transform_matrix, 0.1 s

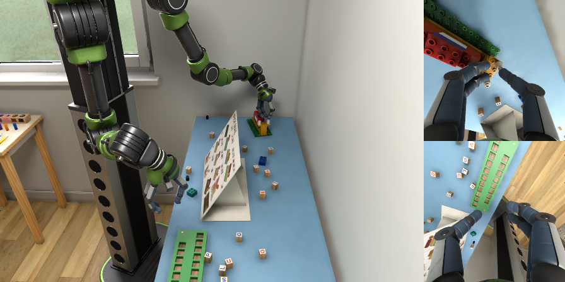R 355 -321 1037, 1 0 -100, -64 -77 0, 43, tips 0 -31 145, 12 30 147, -12 30 147. L 365 634 852, 15 -8 -99, 88 -44 17, 14, tips 0 16 145, 12 -15 147, -12 -15 147. Base. Camera 796 -922 1693, -37 76 -53, 91 42 -3
right matrix: 0.768 -0.640 0.006 0.355 -0.640 -0.768 0.001 -0.321 0.003 -0.005 -1.000 1.037; gripper: 0.043; thumb: 0.000 -0.031 0.145; index: 0.012 0.030 0.147; middle: -0.012 0.030 0.147
left matrix: 0.450 0.881 0.148 0.365 0.893 -0.443 -0.076 0.634 -0.001 0.167 -0.986 0.852; gripper: 0.014; thumb: 0.000 0.016 0.145; index: 0.012 -0.015 0.147; middle: -0.012 -0.015 0.147
base: 0.000 0.000 0.000

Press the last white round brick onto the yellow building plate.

right matrix: 0.769 -0.640 0.006 0.355 -0.640 -0.769 0.003 -0.321 0.003 -0.006 -1.000 1.038; gripper: 0.044; thumb: 0.000 -0.031 0.146
left matrix: 0.450 0.881 0.149 0.364 0.893 -0.444 -0.075 0.633 0.000 0.166 -0.986 0.844; gripper: 0.015; thumb: 0.000 0.017 0.145; index: 0.012 -0.015 0.146; middle: -0.012 -0.015 0.146
